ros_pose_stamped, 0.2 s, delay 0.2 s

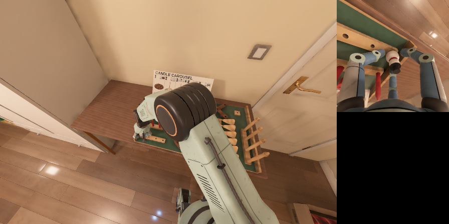R 319 484 47, 0 22 -97, -1 97 22, 41, tips 0 -29 146, 25 14 147, -24 14 147. Base. Camera 44 229 743, 57 15 -81, 25 -97 0
pose: {position: {x: 0.3192, y: 0.4842, z: 0.0470}, orientation: {x: -0.006, y: 0.994, z: 0.112, w: 0.000}}
gripper: {position: 0.0407}
thumb: {thumb_x: 0.0000, thumb_y: -0.0286, thumb_z: 0.1463}
index: {index_x: 0.0249, index_y: 0.0140, index_z: 0.1466}
middle: {middle_x: -0.0241, middle_y: 0.0139, middle_z: 0.1469}
base: {forward: 0.0000, left: 0.0000, turn_left: 0.000}

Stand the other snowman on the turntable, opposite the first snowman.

pose: {position: {x: 0.3193, y: 0.4842, z: 0.0440}, orientation: {x: -0.006, y: 0.994, z: 0.113, w: 0.001}}
gripper: {position: 0.0146}
thumb: {thumb_x: 0.0000, thumb_y: -0.0215, thumb_z: 0.1463}
index: {index_x: 0.0181, index_y: 0.0110, index_z: 0.1466}
middle: {middle_x: -0.0155, middle_y: 0.0088, middle_z: 0.1469}
base: {forward: 0.0001, left: 0.0000, turn_left: 0.000}
